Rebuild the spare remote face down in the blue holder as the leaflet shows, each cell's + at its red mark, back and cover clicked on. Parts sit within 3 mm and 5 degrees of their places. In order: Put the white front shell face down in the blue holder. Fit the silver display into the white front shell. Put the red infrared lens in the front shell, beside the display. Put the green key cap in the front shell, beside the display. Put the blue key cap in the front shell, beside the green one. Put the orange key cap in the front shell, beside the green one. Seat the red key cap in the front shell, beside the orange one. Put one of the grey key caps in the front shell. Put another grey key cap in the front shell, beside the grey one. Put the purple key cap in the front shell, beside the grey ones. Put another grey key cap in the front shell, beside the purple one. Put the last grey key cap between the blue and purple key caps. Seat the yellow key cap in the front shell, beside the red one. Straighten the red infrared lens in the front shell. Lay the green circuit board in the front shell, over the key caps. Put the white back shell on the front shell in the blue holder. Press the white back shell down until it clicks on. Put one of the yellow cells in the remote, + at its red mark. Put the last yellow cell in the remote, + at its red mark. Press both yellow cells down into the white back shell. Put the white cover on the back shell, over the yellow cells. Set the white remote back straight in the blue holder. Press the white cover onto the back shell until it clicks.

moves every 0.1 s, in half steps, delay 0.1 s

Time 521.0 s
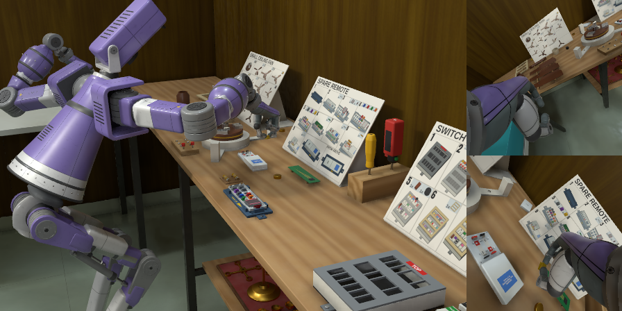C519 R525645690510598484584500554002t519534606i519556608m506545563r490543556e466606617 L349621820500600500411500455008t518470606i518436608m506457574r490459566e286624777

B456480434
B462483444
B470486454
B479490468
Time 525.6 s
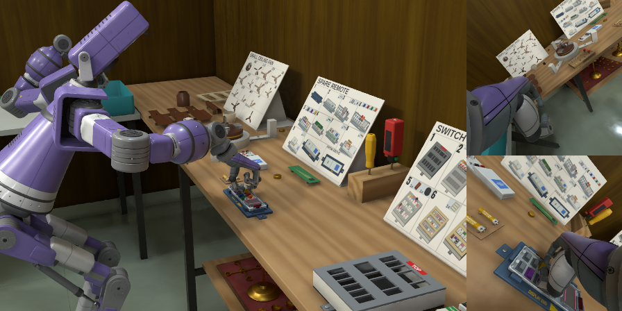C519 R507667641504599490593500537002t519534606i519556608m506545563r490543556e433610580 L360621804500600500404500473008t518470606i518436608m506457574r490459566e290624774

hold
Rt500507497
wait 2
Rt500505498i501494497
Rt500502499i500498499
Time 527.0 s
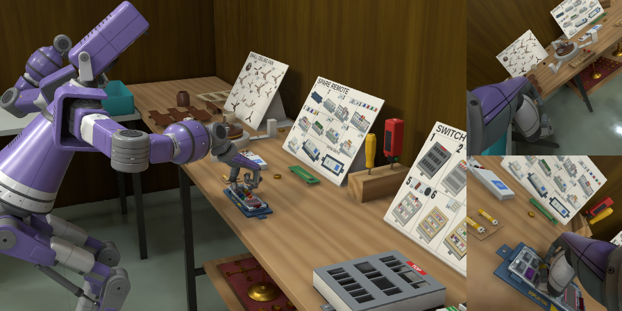C519 R507667641504599490593500537008t519530605i519561607m506545563r490543556e433610580 L360621804500600500404500473008t518470606i518436608m506457574r490459566e290624774

Ri501501501
Rt501497502
hold
Ri500499500
R497500500
R497494500t500497502
R500478500500498500500
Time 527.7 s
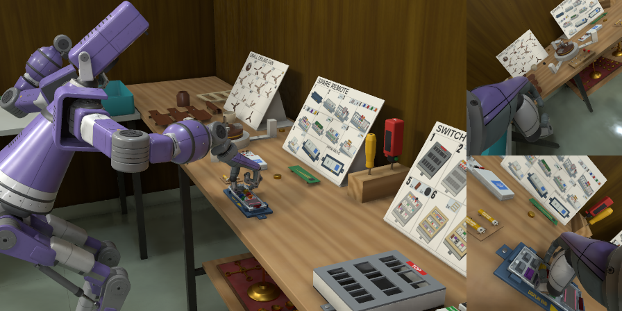C519 R507666641504599490593500537010t519528607i519561608m506545563r490543556e433610580 L360621804500600500404500473008t518470606i518436608m506457574r490459566e290624774

R503458497500496500500
R509442492503490500500t499503500i499502500m500499505r500498504
R514436482504480502500t499504499m500498507r500497506
R522448473507466505500t499504499m500499508r500497507
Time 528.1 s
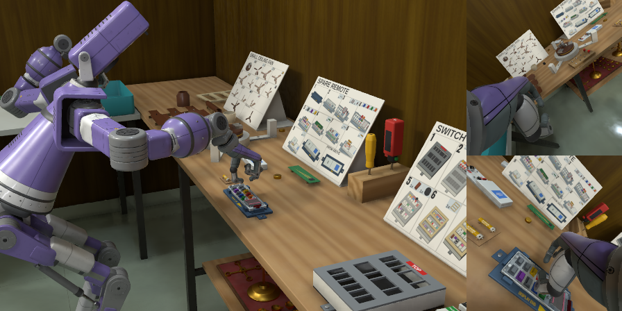C519 R508656640504600492590500545009t519529607i519562608m506543567r490541559e431608579 L360621804500600500404500473008t518470606i518436608m506457574r490459566e290624774

R526468466508452506500t499502499i499500500m500500506r500499506
R531496462509448508500m500501504r500500504
R532518464508452506500r500500503
R526530472505468503500
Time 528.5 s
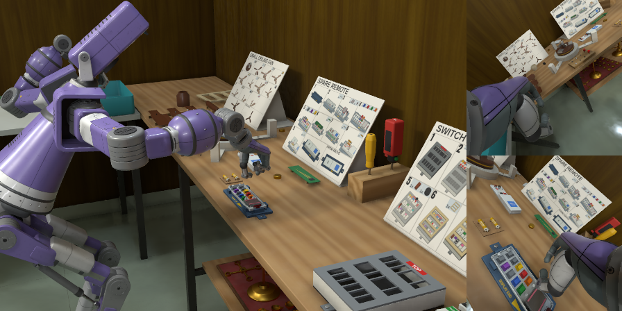C519 R514653633501600499570500572007t518531606i518563608m506544573r490540565e433608580 L360621804500600500404500473008t518470606i518436608m506457574r490459566e290624774

R518528478501482501500m500500501r500500501
R508518488500492500500
R502508496
R500502500500500500500
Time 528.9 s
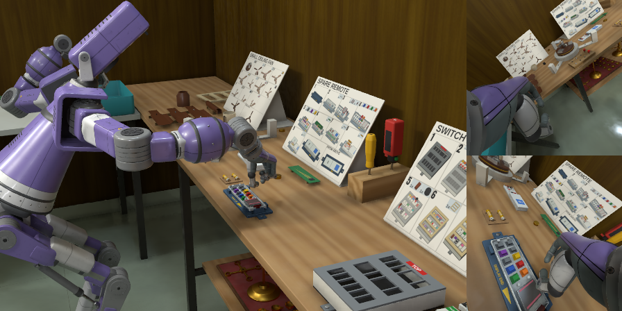C519 R516657630500600500563500577007t518531606i518563608m506543574r490540566e435609581 L360621804500600500404500473008t518470606i518436608m506457574r490459566e290624774

R500500500
R500498500t500499500i500501500
R497488503500506500500
R492476509500512500500
R486470518500524500500
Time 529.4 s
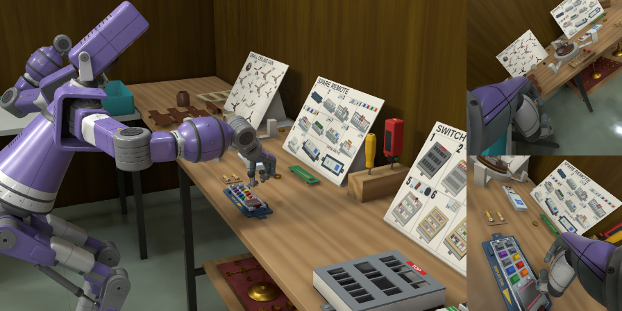C519 R516655631500600500567500575008t518531606i518564608m506543574r490540566e434609581 L360621804500600500404500473008t518470606i518436608m506457574r490459566e290624774

R480470523500538500500
R477484528500548500500
R474502531500552500500
R474528531501546501500
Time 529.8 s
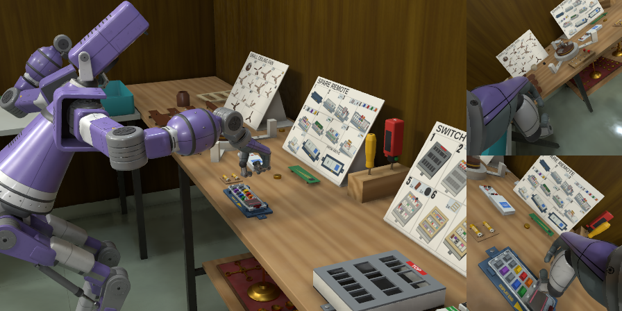C519 R511652636500600500586500551008t518531606i518564608m506543574r490540566e431608579 L360621804500600500404500473008t518470606i518436608m506457574r490459566e290624775

R475544530501536501500
R482546522500522500500
R486540515
R493524507500504500500
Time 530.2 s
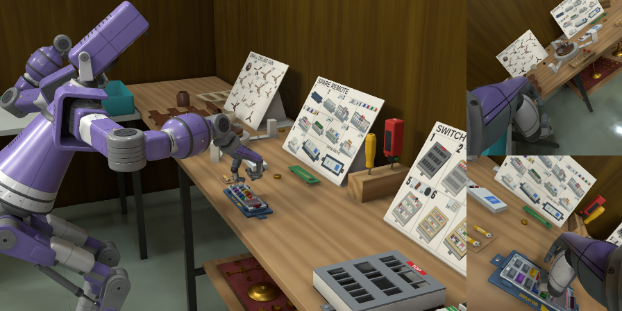C519 R507660641500600500594500534008t518531606i518564608m506543574r490540566e431609579 L360621804500600500404500473008t518470606i518436608m506457574r490459566e290624775

hold
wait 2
R501504501
R501510501
R499518501
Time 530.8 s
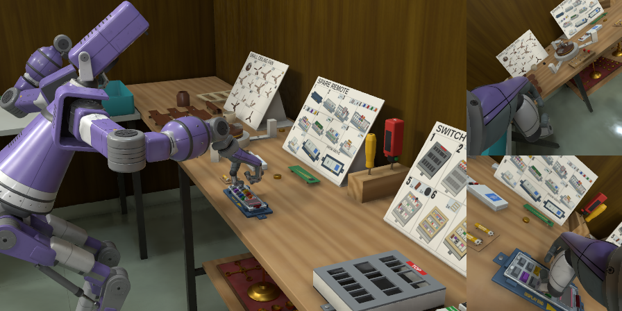C519 R507662641500600500594500534008t518531606i518564608m506543574r490540566e431609579 L360621804500600500404500473008t518470606i518436608m506457574r490459566e290624774

R499522501499498501500
R499522501
R501518501
R500512500
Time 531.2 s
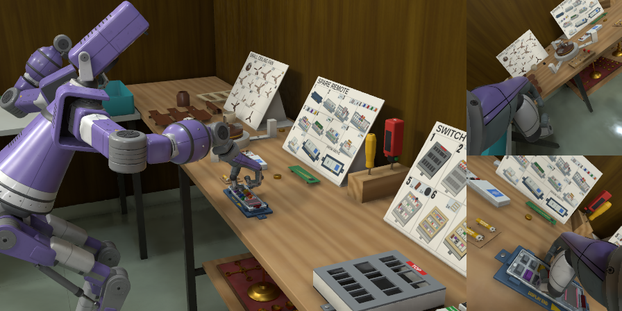C519 R507666641499600499594501535008t518531606i518564608m506543574r490540566e432610579 L360621804500600500404500473008t518470606i518436608m506457574r490459566e290624774

R500508500
hold
hold
Rt500504501i500495500
hold
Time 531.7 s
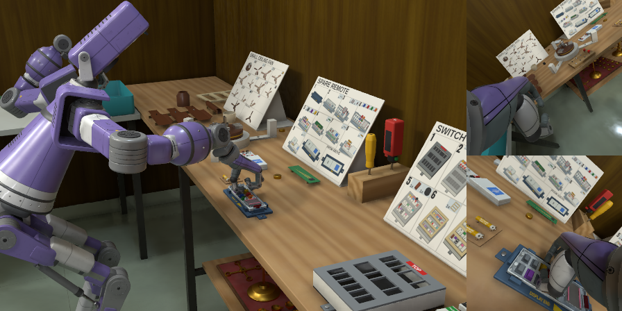C519 R507667641500600500594500535007t518531605i518563608m506543574r490540566e432610580 L360621804500600500404500473008t518470606i518436608m506457574r490459566e290624774

Ri501495500
Rt500498500i500495500
Ri500495500
Ri500501500
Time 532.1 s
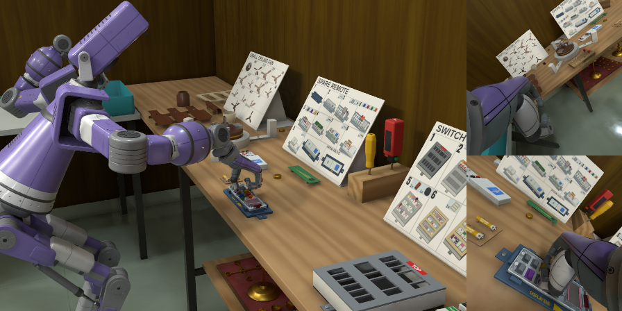C519 R507667642500600500594500535002t517533606i518557608m506543574r490540566e432610580 L360621804500600500404500473008t518470606i518436608m506457574r490459566e290624774

Rt500503499i500499499m500500499r500500499
Rt501506498i501497498m500500497r500500497
Rt501507498i501494497
Rm500500497r500500497
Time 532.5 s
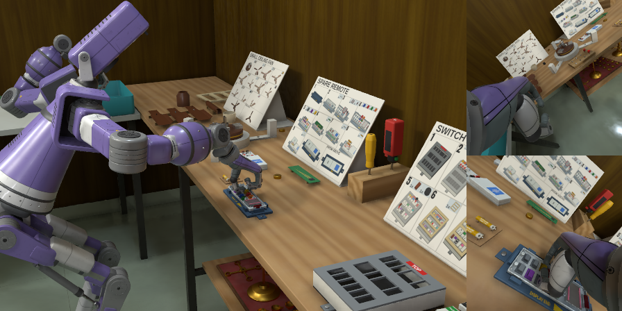C519 R507667641500600500594500535002t518534605i519557607m507544572r490540564e432610579 L360621804500600500404500473008t518470606i518436608m506457574r490459566e290624774

Rt500507497i501492496m500500497r500500497
Rt501507497m500500497
Rm500500497r500500497
hold
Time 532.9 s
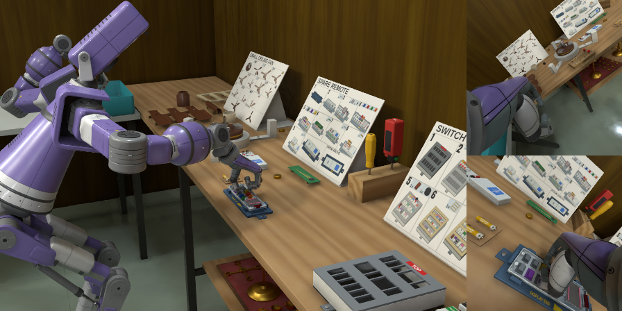C519 R507667641500600500594500535001t517534606i518557607m507544569r490540561e432610579 L360621804500600500404500473008t518470606i518436608m506457574r490459566e290624774

Rm500500497r500501497
hold
Rm500500497r500501498
R500502500
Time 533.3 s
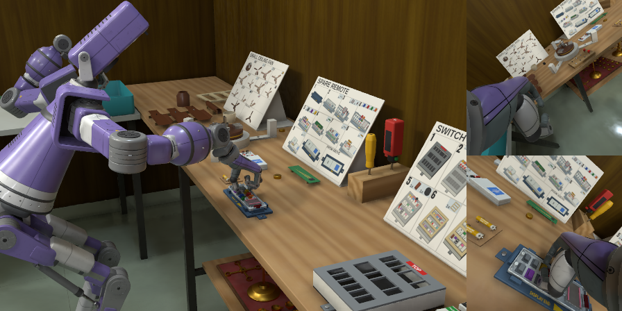C519 R507667641500600500594500535001t517534606i518557607m507544565r490541557e432610579 L360621804500600500404500473008t518470606i518436608m506457574r490459566e290624774

R500500500
R500498500m500501499r500501499
R500494500
R500492500
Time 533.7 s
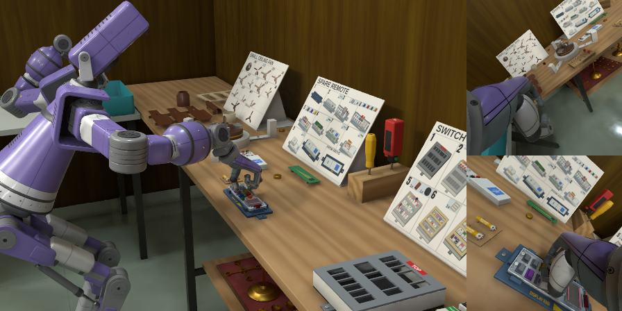C519 R507666642499600500594501535002t518534606i519557607m507544563r490542556e432610579 L360621804500600500404500473008t518470606i518436608m506457574r490459566e290624774

R500490500
R500490500
R500492500
R500494500
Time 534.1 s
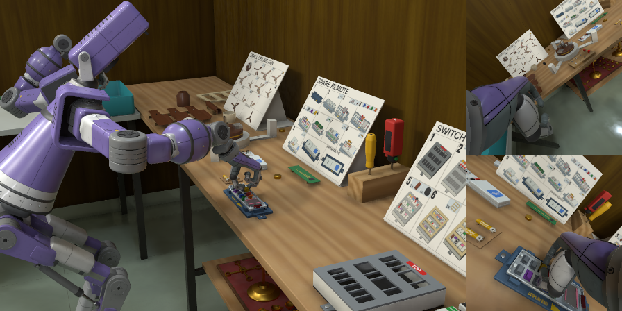C519 R507664642499600500594501535002t518534606i519557607m507545563r490542556e431610579 L360621804500600500404500473008t518470606i518436608m506457574r490459566e290624774

hold
hold
hold
R501500501493498498500
R501500501485498495500
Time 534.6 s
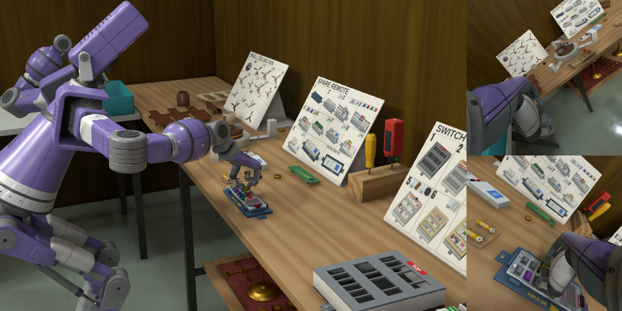C519 R507664641500600499594501535002t518534606i519557607m507545563r490542556e432610580 L360621804500600500404500473008t518470606i518436608m506457574r490459566e290624775

R503498503479496492500
R501500501478496490500
R501506501483496493500
R500512500489498496500
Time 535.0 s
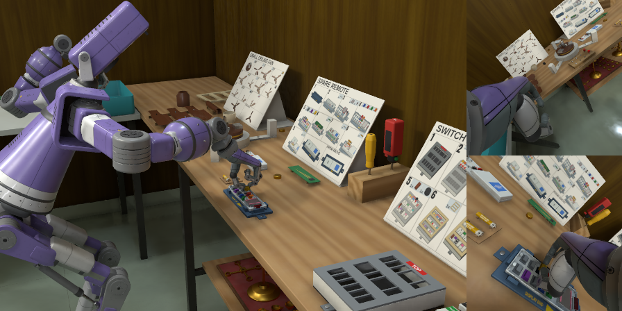C519 R507664641505599485593500537002t518534606i519557607m507545563r490542556e434611581 L360621804500600500404500473008t518470606i518436608m506457574r490459566e290624774

R500512500
R497510500
R497506500
R496504498
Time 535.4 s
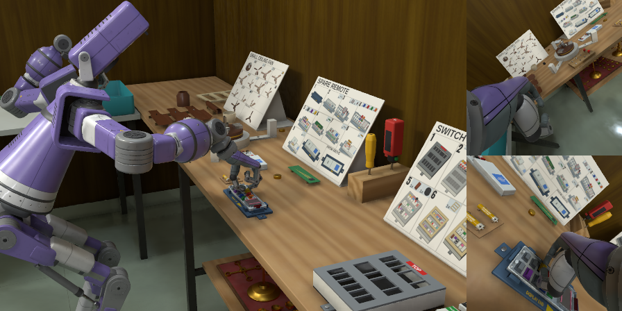C519 R507666641506598482593501538002t518534606i519557607m507545563r490542556e435611582 L360621804500600500404500473008t518470606i518436608m506457574r490459566e290624774

R496502498
hold
R500500503501500501500
R501502504
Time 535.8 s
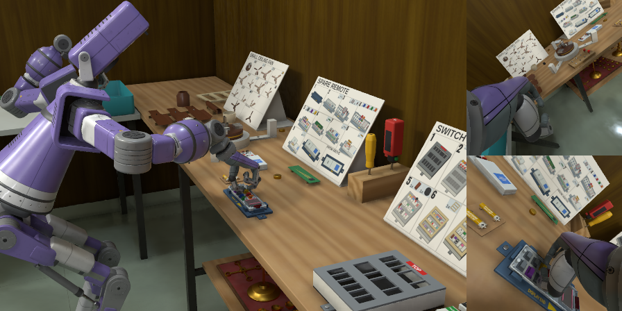C519 R507666641506598482593501538002t518534606i519557607m507545563r490542556e434611581 L360621804500600500404500473008t518470606i518436608m506457574r490459566e290624774

R501502504506500500500
R500500503510500502500t499507495i501493497r500501500
R500502500511500504500
R500502500510500505500
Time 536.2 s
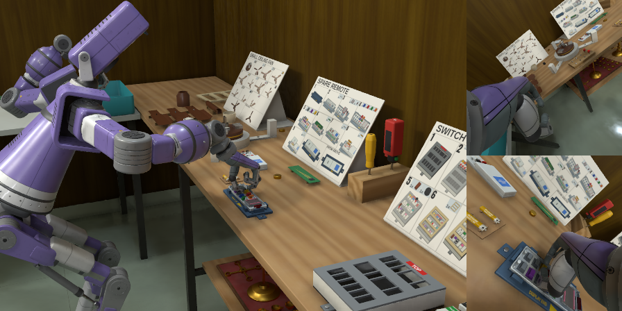C519 R507667642505599487593500538002t517534606i518557608m507545563r490543556e434611581 L360621804500600500404500473008t518470606i518436608m506457574r490459566e290624774

hold
hold
hold
hold
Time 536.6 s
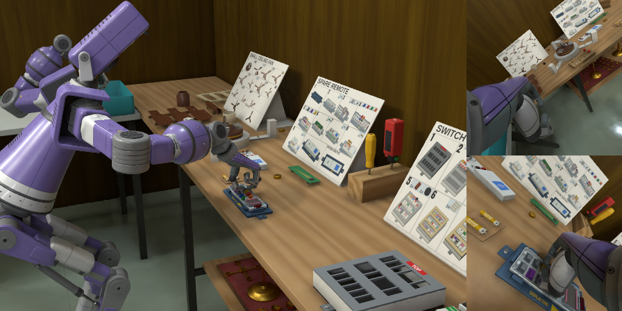C519 R507667642503599490593501538002t517534606i518557608m507545563r490543556e433611581 L360621804500600500404500473008t518470606i518436608m506457574r490459566e290624774

Rt501503498i501496498
Rt500501500i500499500
Rt500499500i500501500
Rt500498500i500502500
Rt500497500i500503500
